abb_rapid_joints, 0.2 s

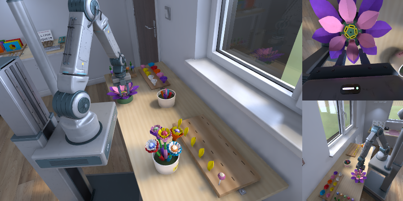R joints -68 31 4 125 -6 25 149, 193 384 64, 1 -1 -100, 96 29 0, 39. Torso joints 518. Base. Camera 410 -601 704, -4 81 -59, 100 -1 -9
MoveAbsJ [-68.1,30.8,3.6,124.6,-5.5,24.9,149.3], vmax, fine, tool0;
g_MoveTo 39.4;
Set_torso [518.4];
Set_base [0.0,0.0,0.0];

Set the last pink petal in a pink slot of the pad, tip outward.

MoveAbsJ [-70.8,32.4,1.8,122.1,-6.6,28.6,151.3], vmax, fine, tool0;
g_MoveTo 39.2;
